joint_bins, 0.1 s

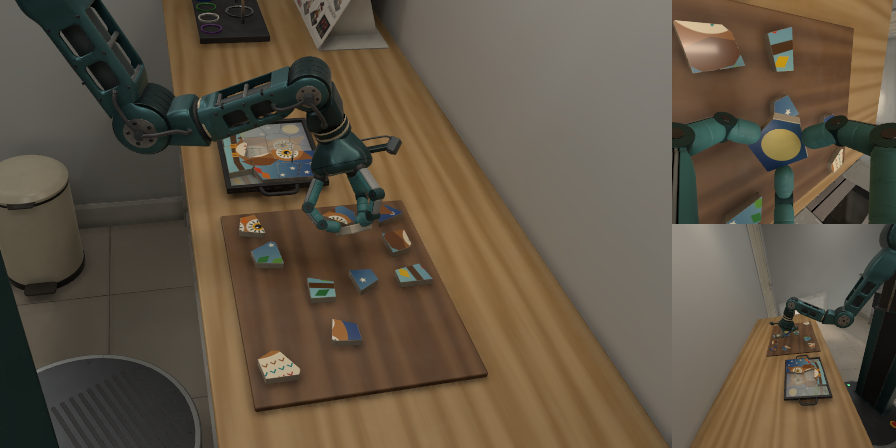R joints 43 21 95 5 -90 98, 393 -389 84, -18 -60 -77, -81 -36 47, 42, tips 0 -32 138, 23 13 135, -26 15 137. Torso joints 746. Base. Camera -249 -1008 809, 54 56 -63, 76 -65 7

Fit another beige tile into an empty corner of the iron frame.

116 119 140 120 120 97 48 128 128 128 128 128 128 128 128 129 128 128 128 128
